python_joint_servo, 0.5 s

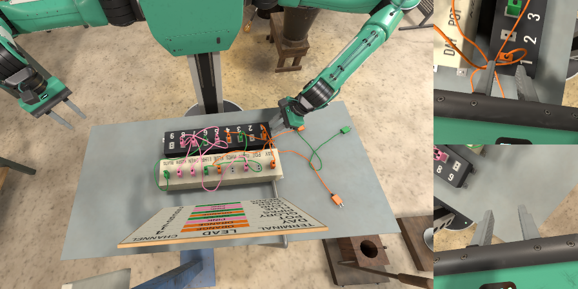R joints 102 89 -89 126 100 -86 -6, 435 -404 325, 18 19 -97, 69 -72 -1, 38. L joints 74 74 -98 124 96 -51 -49, 425 252 122, 0 -50 -86, -100 1 -1, 32. Torso joints 690. Camera 818 36 818, -44 -2 -90, 9 99 -7
right.servo_j([1.787, 1.556, -1.553, 2.205, 1.746, -1.494, -0.097])
right.gripper.move(0.038)
left.servo_j([1.296, 1.288, -1.707, 2.168, 1.670, -0.891, -0.848])
left.gripper.move(0.032)
torso.move(0.690)

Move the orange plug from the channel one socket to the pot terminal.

left.servo_j([1.255, 1.244, -1.723, 2.156, 1.609, -0.846, -0.809])
